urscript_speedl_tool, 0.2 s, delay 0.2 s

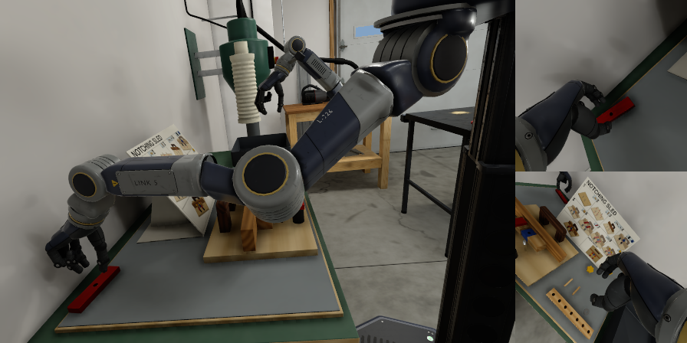R 39 121 1010, 0 100 -1, -96 0 -28, 42, tips 15 18 124, 23 75 125, 6 75 125, -10 40 66, -22 39 60. L -393 341 470, 1 100 0, 97 -1 -23, 40, tips 15 -20 124, 24 -74 125, 6 -75 125, -10 -40 66, -22 -40 59. Base. Camera 417, -4 33 94, 99 11 0

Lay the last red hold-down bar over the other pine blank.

speedl(in_tool([0.000, 0.000, 0.000, 0.00, 0.00, 0.00]), a=5) # right
rq_move(143) # right
set_thumb([0.000, 0.000, 0.000]) # right
set_index([0.000, 0.000, 0.000]) # right
set_middle([0.000, 0.000, 0.000]) # right
set_ring([0.000, 0.000, 0.000]) # right
set_little([0.000, 0.000, 0.000]) # right
speedl(in_tool([-0.003, -0.001, 0.015, -0.01, 0.00, -0.03]), a=5) # left
rq_move(151) # left
set_thumb([0.000, 0.000, 0.000]) # left
set_index([0.000, 0.000, 0.000]) # left
set_middle([0.000, 0.000, 0.000]) # left
set_ring([0.000, 0.000, 0.000]) # left
set_little([0.000, 0.000, 0.000]) # left
set_base([0.000, 0.000, 0.00])
